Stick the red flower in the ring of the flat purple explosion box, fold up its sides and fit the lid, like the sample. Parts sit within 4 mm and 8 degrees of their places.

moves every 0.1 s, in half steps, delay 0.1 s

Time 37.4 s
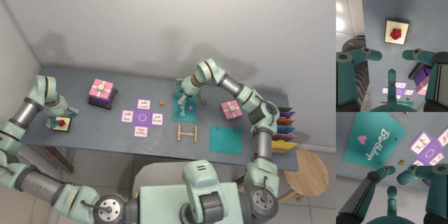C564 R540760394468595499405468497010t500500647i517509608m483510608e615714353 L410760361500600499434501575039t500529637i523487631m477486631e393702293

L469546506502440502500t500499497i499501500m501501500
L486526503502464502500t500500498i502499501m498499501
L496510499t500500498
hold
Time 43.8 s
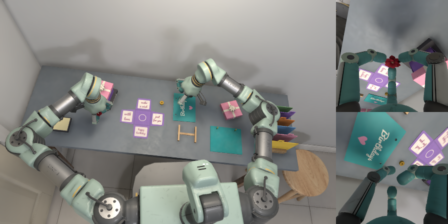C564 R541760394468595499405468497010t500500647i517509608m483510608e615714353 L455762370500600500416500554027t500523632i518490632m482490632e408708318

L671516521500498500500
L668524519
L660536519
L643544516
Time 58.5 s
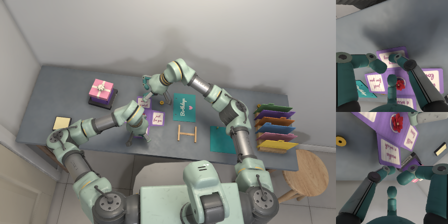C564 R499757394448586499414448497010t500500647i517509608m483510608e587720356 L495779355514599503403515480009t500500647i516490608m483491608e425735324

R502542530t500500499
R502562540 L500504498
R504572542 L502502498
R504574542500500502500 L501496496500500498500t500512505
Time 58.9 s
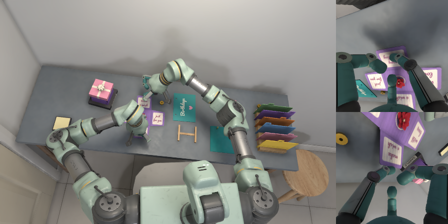C564 R499766400448586498414448497010t500500646i517509608m483510608e583722355 L495778355514599503403514480011t500503648i516490608m483491608e425735325

R505562538500500508500 L500486492500500492500
R506546533501500514500 L497476482503498481500t500510504
R506524521501500514500 L494476469507500460500
L493480454511500441500t500499499
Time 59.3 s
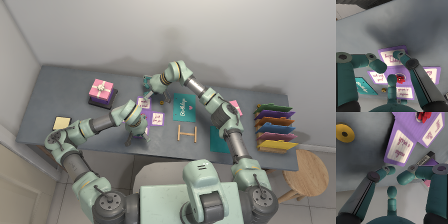C564 R500775406444583498417444498010t500500646i517509608m483510608e580726354 L495776353522597504405523480018t500513652i516490608m483491608e422737321

L491492451514500432500t500490496
L491498455515498438500t500488495
L494502471510498457500
hold
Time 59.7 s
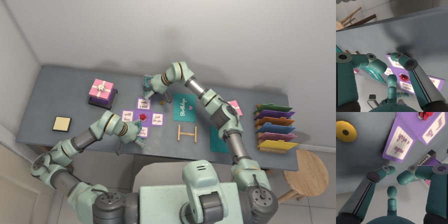C564 R500775406442582498418442497010t500500646i517509608m483510608e580727354 L495775346553584511418554483011t500502648i516490608m483491608e412747298

L501498496502500491500t500498499
hold
L502498498
hold
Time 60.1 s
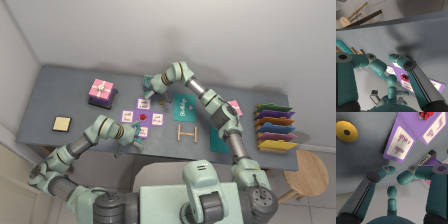C564 R500775406442582498418442497010t500500646i517509608m483510608e580727354 L495775346556582512420558483009t500500647i516490608m483491608e411748296

hold
R499502494 L502508500
R499506492 L502516502
R498510488 L503520506
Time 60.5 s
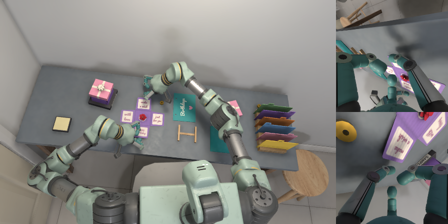C564 R500775406442582498418442497010t500500646i517509608m483510608e580727353 L495776346556582512420557483009t500500647i516490608m483491608e411748295

R497508484 L503518507
R499504482 L502510510
R501500482502500500500 L502504512
R501492486 L502492510
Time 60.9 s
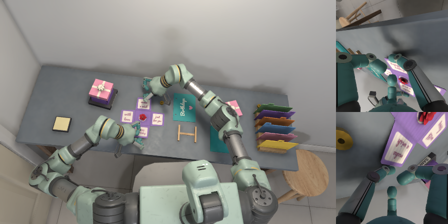C564 R499777404443582498418442497010t500500646i517509608m483510608e581729353 L495779348556582512420557483009t500500647i516490608m483491608e412749295

R502484487 L503480507
R502478489 L501470508
R502474487t500500501 L502464510
R501472486 L503462514t500500499
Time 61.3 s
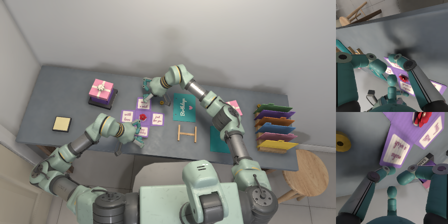C564 R499775403443582499418443497010t500500646i517509608m483510608e583729353 L495776349556582511420557483009t500500647i516490608m483491608e412748297

R501470482 L503462516
R500468478e504500501 L503464518
R499468476498500500500e504498501 L502466520502498500500
R499470474490500500500 L502470522510498500500
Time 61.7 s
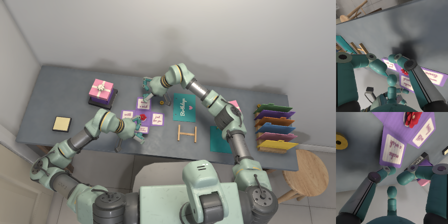C564 R499770400443582499418443497010t500501647i517509608m483510608e585728353 L495770352556582512420557483010t500500646i516490608m483491608e413746301

R501474475482500501500t500499501 L502474522518500499500t500500501
R501482482482500501500 L503482514518500499500t500501501
Rt500498501
L502496502t500501501
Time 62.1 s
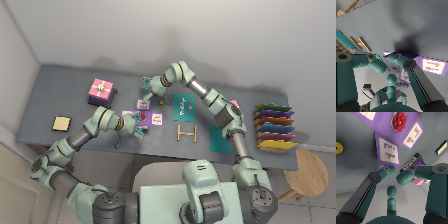C564 R499767397442581492418442502010t500501647i517509608m483510608e584726354 L495767355557580518420559488010t500500646i516490608m483491608e412745301

Rt500498500
hold
hold
R502494491488500500500t500498501 L503494506512500500500t500502501
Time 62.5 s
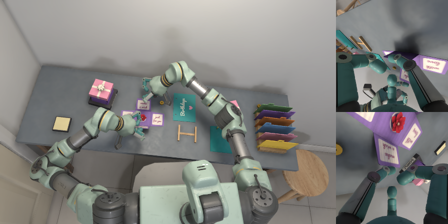C564 R498767397442581491418442502010t500500646i517509608m483510608e584726354 L495767355557580519420559488010t500499646i516490608m483491608e412745301

R503490483478498502500 L503490514522500500500
R501488475464496505500 L504490522536498495500
R502488469461494507500 L503490526539494493500
R502492465465492511500 L503494528537492489500t500502501
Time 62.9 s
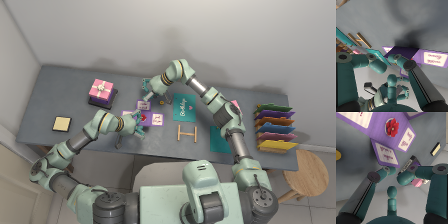C564 R498766394441578478419442510010t500500646i517509608m483510608e581724354 L495766358558575531422562496009t500500647i516490608m483491608e412747298

R502496465474490515500 L501496528528490487500
R502506469485488517500t500497502 L503506526517490484500
R503514475493488518500t500498501 L502514520509490484500
R503512483 L502514512504492489500
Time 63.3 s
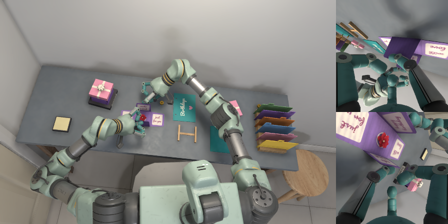C564 R498766389437570466424437512011t500498648i517509608m483510608e580727354 L495766363562566543427568500010t500501647i516490608m483491608e413753292

R502506489500494508500
R501500494
Rt500501500
hold
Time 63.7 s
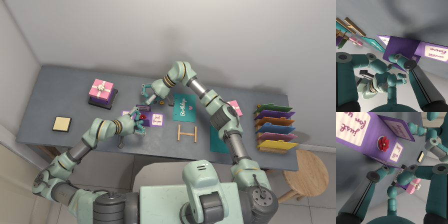C564 R498767388435567464426434510011t500498647i517509608m483510608e580728353 L495768364562564545429570499010t500501647i516490608m483491608e414754290

Lt500500499
R501498496500500502500 L502504498502498498500
R502498491499496506500 L501516496501496496500
R501500482500492510500t500501499 L499524496502492489500
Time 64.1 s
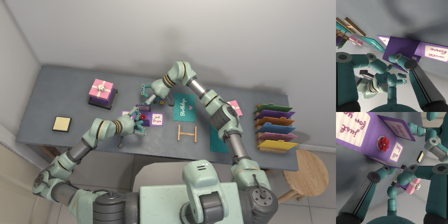C564 R498767388435567464426433510010t500499647i517509608m483510608e580728353 L495768364563563545429571499009t500500646i516490608m483491608e414755289

R503502471499488514500 L499524494504490487500
R501506463499488516500 L499516496505490485500t500500501
R500510459497488517500 L501508496506490487500
R500516467 L502502498504492489500
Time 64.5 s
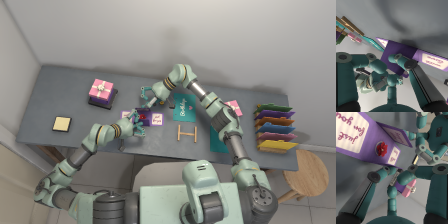C564 R498768383432561459431428506010t500501646i517509608m483510608e582732352 L495772364565558550435576497009t500500646i516490608m483491608e415759282

R502522487 L502500500
R503526507499498504500 L503498506
R504528520t500499501 L502496512
R504522520 L504496522e504498524
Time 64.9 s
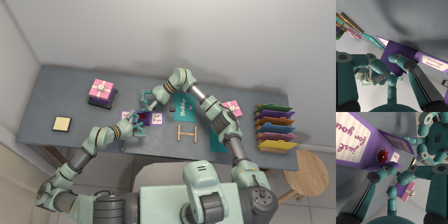C564 R498772383431558457434425506010t500501646i517509608m483510608e580734351 L495772364565555552437578496009t500500647i516490608m483491608e416761281

R502514512 L503498528e505498528
R503506506 L505500526e507498525
R502500500
R502490502504500497500t500499500 L502498500496500501500
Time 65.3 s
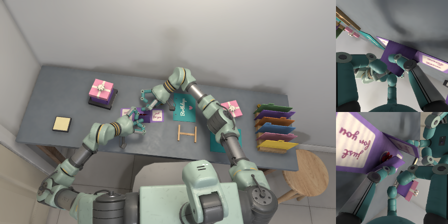C564 R498775385431558457434425506010t500500647i517509608m483510608e577733351 L496772369565555552437578496009t500500647i516490608m483491608e417761284

R503480506511502496500 L500494478491502504500
R501472508515504495500 L498492468487502505500
R501474504513504495500 L498490466487502505500
R496480491 L494490467
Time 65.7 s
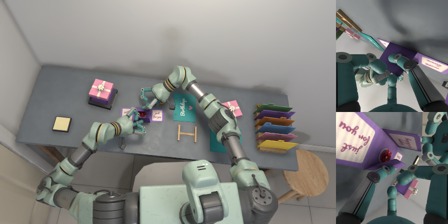C564 R498772386432562462432427502010t500500647i517509608m483510608e580732352 L495772365565559548436576493009t500500647i516490608m483491608e415759285

R487488474 L487492462
R483494465502500500500 L482496459498502500500
R484498468502500500500 L485500462498502500500
R492502487507502497500 L489502463493504503500
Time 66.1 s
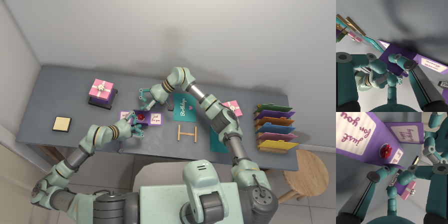C564 R495771383432563463431427501010t500500647i517509608m483510608e582734351 L493771359565561546435576491009t500500647i516490608m483491608e412757280

R497504515515506493500 L495506460485506507500
R503508538521510490500 L497508452478508510500
R504508552524510489500 L499508443474510513500
R518506550524508487500 L488504447475512521500
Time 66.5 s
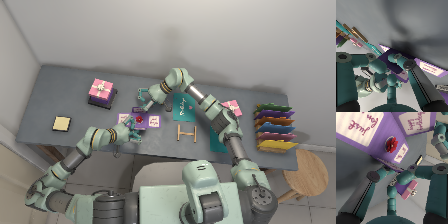C564 R495773387434569472428430498010t500500647i517509608m483510608e582733351 L492773352563567538432572486009t500500647i516490608m483491608e409753280

R540500537522500488500 L468498459480516532500
R565496508518496486500 L445494488483520542500
R585492476516492487500e584510494 L429490524487524547500
R593494444514492487500e609522485 L423492557485524548500
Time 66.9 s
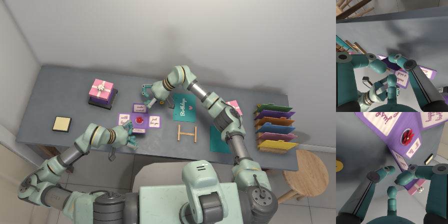C564 R503773391439577479424436490010t500500647i517509608m483510608e588731352 L484773348552582525418556487009t500500647i516490608m483491608e405744288

R595496423514492489500 L425492577485524548500
R591498412514490489500 L433494588482524546500
R585502402512490488500 L444498592482526546500
R570508407512490488500 L465504586482526542500
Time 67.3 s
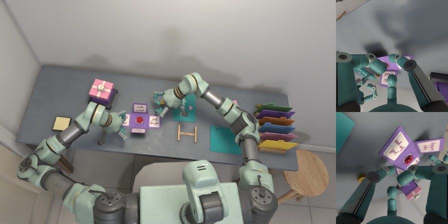C564 R517773379445582483420443481010t500500647i517509608m483510608e607735348 L472773361532594511406533495009t500500647i516490608m483491608e407733305

R548514422510490488500 L493510572483524538500
R526514446 L511512549487518529500
R511510470503494495500 L515508528492512520500
R503504485502498498500
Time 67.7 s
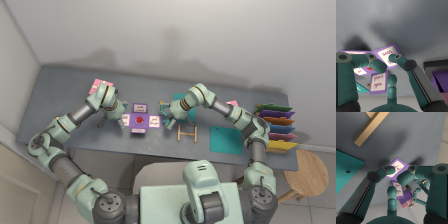C564 R524776369450585485418448475010t500500647i517509608m483510608e615736345 L471776371515599500401515504009t500500647i516490608m483491608e415727319

hold
hold
hold
hold
hold
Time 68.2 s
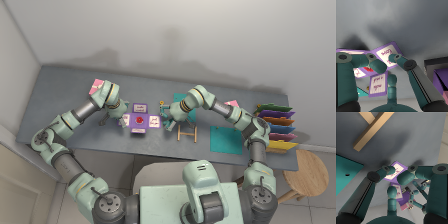C564 R524776368451586485418448475010t500500647i517509608m483510608e615736345 L472776371514599499401514505009t500500647i516490608m483491608e416727321

R502498500
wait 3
R498508511500498500500 L500504502502496500500
R496516521500494500500 L497514507502494500500
R492522524 L498522509
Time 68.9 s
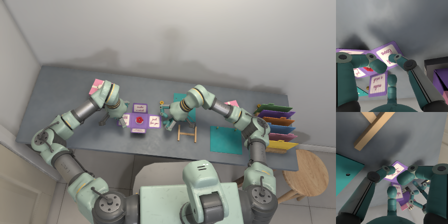C564 R523777370451586485418448474010t500500647i517509608m483510608e614736346 L471776372514599500401514504009t500500647i516490608m483491608e416727320

R493522518 L498524509500496500500
R491516508500498500500 L499520504
R492510501 L498514500
R490502500
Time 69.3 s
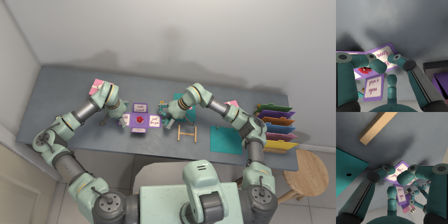C564 R522780372451586484419448472010t500500646i517509608m483510608e611737346 L471780373514599500401514502012t500496645i516490608m483491608e417729320

R489500498t500500501 Lt500505503
R489498498
R491494498t500499501 Lt500508504
R494488499 Lt500509505
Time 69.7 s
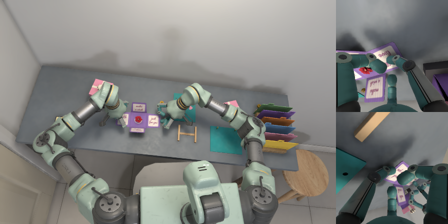C564 R521780372451586484419448472010t500501647i517509608m483510608e610737347 L471780373514599500401514502013t500495644i516490608m483491608e417729320

R494482499 Lt500510506
R493476497
R491472498 L499506496t500511506
R489470498t500502499 Lt500512506
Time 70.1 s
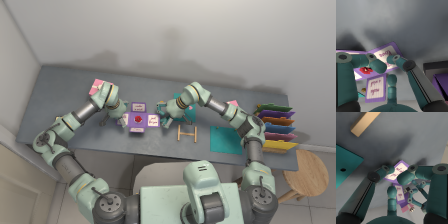C564 R520777372451586484419449472011t500498648i517509608m483510608e610735348 L471780373514599500401514502012t500496644i516490608m483491608e417729320

R487468498 Lt500513507
R486470499t500503498 Lt500513507
R487474498t500504498 Lt500513507
R500488498t500504498 L499506496t500514507
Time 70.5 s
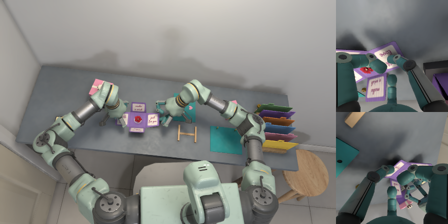C564 R519773372451586484419449472011t500498647i517509608m483510608e608733349 L471779373514599500401514502011t500497645i516490608m483491608e417729320

R514502497t500504498 L501506496t500514507
R526520497t500503498 L501504496t500515508
R530530496 L501502496t500515508
R522524498t500499500 L501504496t500516508
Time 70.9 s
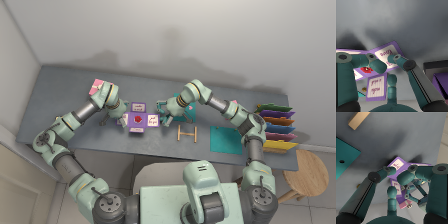C564 R521775372451586484419448472011t500502645i517509608m483510608e611734348 L471779373514599500401514502010t500498646i516490608m483491608e417729320

Rt500498501
R504504499
Rt500499501 Lt500515506
hold
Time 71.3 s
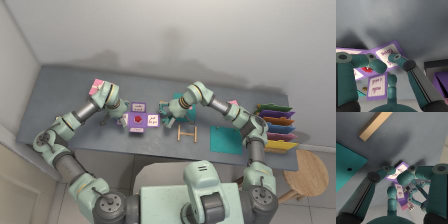C564 R523777372451586484419448472010t500500646i517509608m483510608e612735347 L471779373514599500401514502010t500499647i516490608m483491608e417729320

hold
R492506501
R483512505
R479514506
R480508504
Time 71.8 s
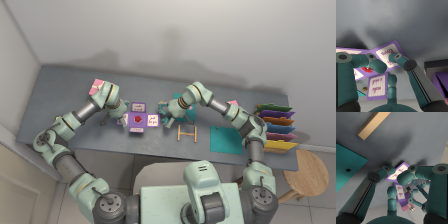C564 R521779373451586483419448472010t500500647i517509608m483510608e610736347 L471779373514599500401514502009t500500647i516490608m483491608e417729320

R486500501
R490492500500498500500
R492482500
R492472500
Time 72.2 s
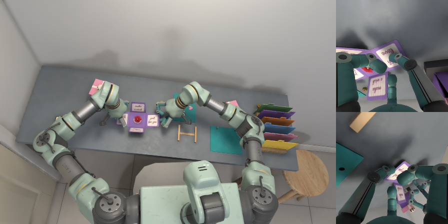C564 R519778373451586483419448472010t500499647i517509608m483510608e608735348 L471779373514599500401514502010t500501647i516490608m483491608e417729320

R489464498500500500500
R487456498
R483450497 Lt500513506
R482444499
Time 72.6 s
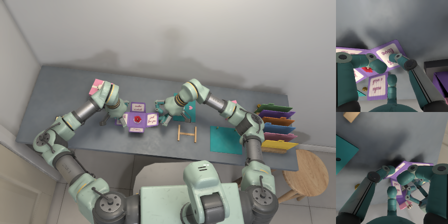C564 R518772373451586483419448472010t500499647i517509608m483510608e607732350 L471779373514599500401514502010t500501647i516490608m483491608e417729320

R477440498t500502499
R473440499 Lt500512506
R469442498
R469448500
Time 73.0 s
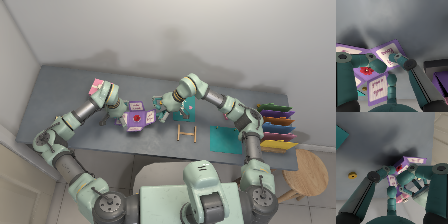C564 R514763373451586483419448472010t500501646i517509608m483510608e604727352 L471779373514599500401514502010t500501647i516490608m483491608e417729320

R471456499 L499506496
R480468500
R498492498
R516516497t500499500 Lt500512505
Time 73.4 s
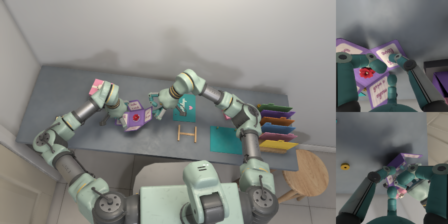C564 R510758373451586483419448472010t500501646i517509608m483510608e600724354 L471779373514599500401514502010t500501647i516490608m483491608e417729320

R532542498 L499506496
R542562498 L499504496
R546572497 L501500496
R544574498 L499494496500500500500t500511505
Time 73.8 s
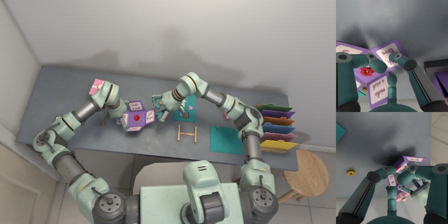C564 R516766373451586483419448472010t500500646i517509608m483510608e606728351 L471779373514599500401514502011t500502648i516490608m483491608e417729320

R540560496502500500500 L493484497499500494500
R536544495504500501500 L484474499499500484500t500507503
R526524497 L464474501500500465500
L447478502499500449500t500496498
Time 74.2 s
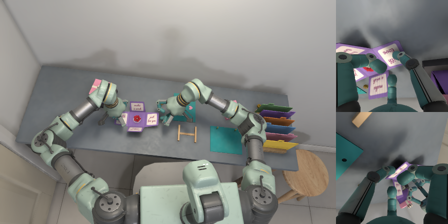C564 R521775373451586484419448471010t500500646i517509608m483510608e611733348 L469776373521598500402521502016t500510651i516490608m483491608e414728318

L441490501499500443500t500491496
L443498503500498447500t500491496
L462502503502498465500t500494497
R502498498 L480500502501498482500
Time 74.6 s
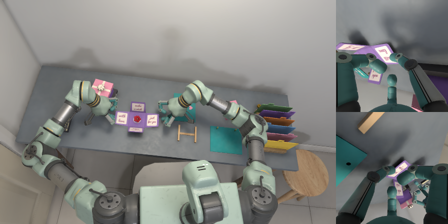C564 R522775373451586485419449471010t500500646i517509608m483510608e612734348 L461775374548588499412548501010t500502647i516490608m483491608e408732308

hold
hold
Lt500499500
hold
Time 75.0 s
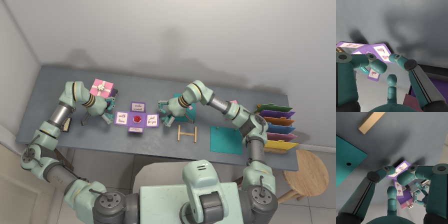C564 R522775373451586485419448471010t500500646i517509608m483510608e612734348 L460775374550586500414550501009t500500647i516490608m483491608e408732308

R499500496 L504502499500502508500
R495504495500502500500 L504510501500504522500
R491508496500504502500 L509514502502506532500
R487510494 L513516504503504536500
R485506497500504502500 L516512501501504528500
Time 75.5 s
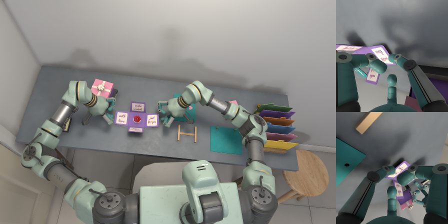C564 R521776373450586485419448472010t500500646i517509608m483510608e611735347 L461777374540591499409540503009t500500647i516490608m483491608e410730311

R485502497 L518506499
R487496498 L514496499
R491490498 L512486498
R493482497 L512476498500500502500
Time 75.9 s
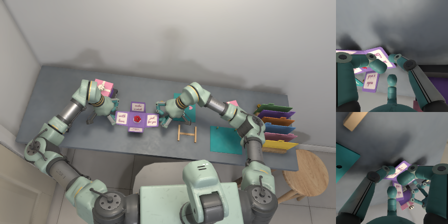C564 R518777373450585486419448473010t500500646i517509608m483510608e609735347 L462778375531595499405531504009t500500647i516490608m483491608e411729313

R493474497t500501500 L512468498
R491470498 L514464497
R487468498 L516462497t500497498
R484468499 L520464496
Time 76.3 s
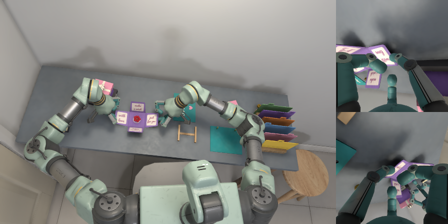C564 R517774373450585486419448473010t500499647i517509608m483510608e608733349 L464774375530595499405530504011t500502648i516490608m483491608e411727315

R481468497t500502500 L524466498
R479470498501500504500 L526470497499500494500t500497498
R477474498502500512500t500501500 L528474497500500488500t500497498
R482480499501500516500 L526480497499500486500t500497498
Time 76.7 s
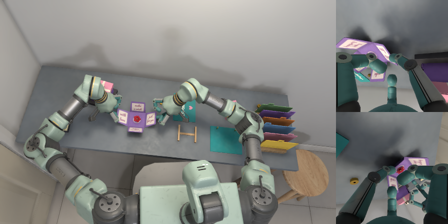C564 R514769373449585486419448473010t500501647i517509608m483510608e606732350 L467769375531595499405531504010t500501647i516490608m483491608e412726316

R487488498 L518488497500500488500
hold
Rt500499500
Lt500500501
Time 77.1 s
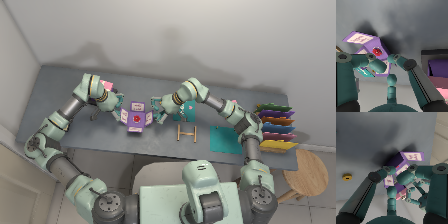C564 R512767373444582486423443473011t500501647i517509608m483510608e606733349 L469767374537593499407537504011t500498645i516490608m483491608e412727316

hold
R500496498500500502500t500499500 L504498497t500501502
R496494499501500508500 L510494498499500492500t500502502
R487492498501500518500t500499500 L518492497499500484500t500503502
